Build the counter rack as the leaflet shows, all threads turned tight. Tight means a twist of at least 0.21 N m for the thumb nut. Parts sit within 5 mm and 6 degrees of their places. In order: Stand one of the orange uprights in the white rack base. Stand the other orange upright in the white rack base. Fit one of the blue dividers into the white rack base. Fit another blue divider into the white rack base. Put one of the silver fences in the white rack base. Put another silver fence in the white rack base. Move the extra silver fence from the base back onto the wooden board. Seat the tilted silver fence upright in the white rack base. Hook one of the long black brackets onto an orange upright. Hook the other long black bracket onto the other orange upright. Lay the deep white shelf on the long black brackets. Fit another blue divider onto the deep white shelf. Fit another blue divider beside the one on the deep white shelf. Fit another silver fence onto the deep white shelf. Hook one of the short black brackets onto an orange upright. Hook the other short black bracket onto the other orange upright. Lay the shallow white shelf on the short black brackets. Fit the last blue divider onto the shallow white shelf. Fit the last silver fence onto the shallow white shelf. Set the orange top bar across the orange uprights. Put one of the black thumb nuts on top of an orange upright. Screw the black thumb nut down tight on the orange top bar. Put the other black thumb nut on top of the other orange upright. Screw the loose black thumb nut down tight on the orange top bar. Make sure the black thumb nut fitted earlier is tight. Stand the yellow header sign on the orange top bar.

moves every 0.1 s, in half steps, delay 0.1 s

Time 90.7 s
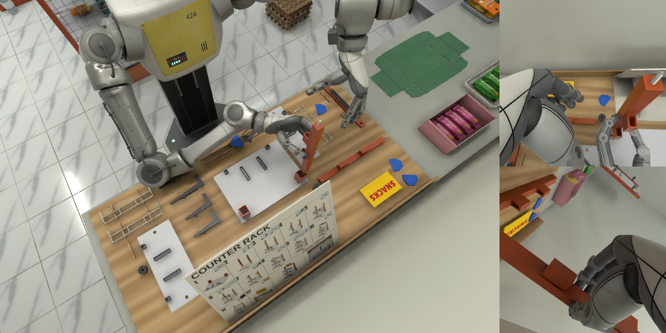C569 R536673327554500416584500554014t516536634i524566635m506566635r488565631e414704327 L545645344454587485423469556104t509510633i525388635m506387635r489387631e579619443

Rt499531487
Rt499531487
R498498500498500504500t499531487
R498498498495500511500t499531487
R498498498495498511500t499531487
R498498498t499531487
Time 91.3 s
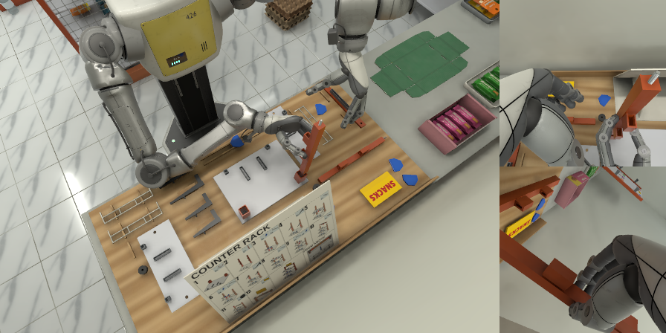C569 R536673326554501416584504554014t516536634i524566635m506566635r488565631e414702326 L545645344454587485423469556104t509510633i525388635m506387635r489387631e579619443

Rt499531487
Rt498531487
Rt498531487
R498498502t498531487
R498504502t498531487
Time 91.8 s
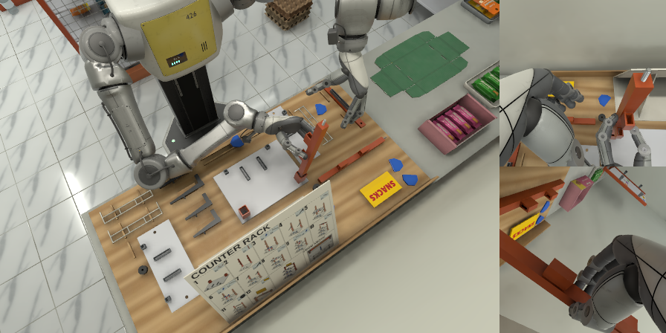C569 R536673326555501416584507554014t516536634i524566635m506566635r488565631e414701324 L545645344454587485423469556104t509510633i525388635m506387635r489387631e579619443

R498508502t498531487
R498508502t498531487
R496508502t498531487e498500498
R496510502t498531487
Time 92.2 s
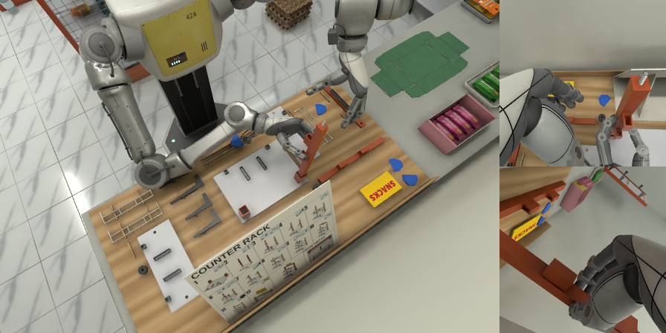C569 R536675326555501416584507554014t516536634i524566635m506566635r488565631e414702325 L545645344454587485423469556104t509510633i525388635m506387635r489387631e579619443

R496508500t498531487
R498508500t498531487i499483493
R498508502t497531487
R498510502t497531487
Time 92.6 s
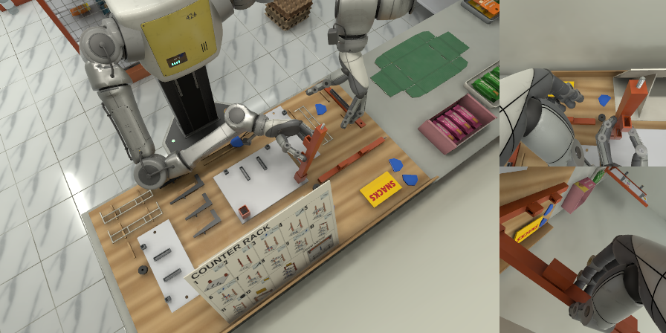C569 R536678326554501416584507554014t516536634i524566635m506566635r488565631e413703325 L545645344454587485423469555104t509510633i525388635m506387635r489387631e579620443

R498510502t497531487i498483494
R496508500t497531487
R496508500t497531487
R496508502t497530487
